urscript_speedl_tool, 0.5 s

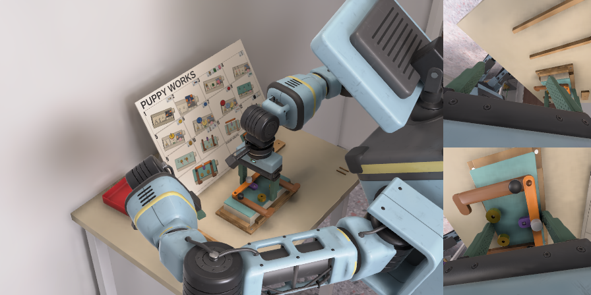R 83 1015 1092, 1 100 0, -77 1 64, 86. L -53 954 879, 50 86 6, -14 1 99, 110. Base. Camera 1068, -1 63 78, 100 1 0

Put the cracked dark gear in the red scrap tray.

speedl(in_tool([0.001, 0.001, -0.013, 0.00, 0.00, -0.01]), a=5) # right
rq_move(80) # right
speedl(in_tool([0.000, 0.000, 0.000, 0.00, 0.00, 0.00]), a=5) # left
rq_move(0) # left
set_base([0.000, 0.000, 0.000])
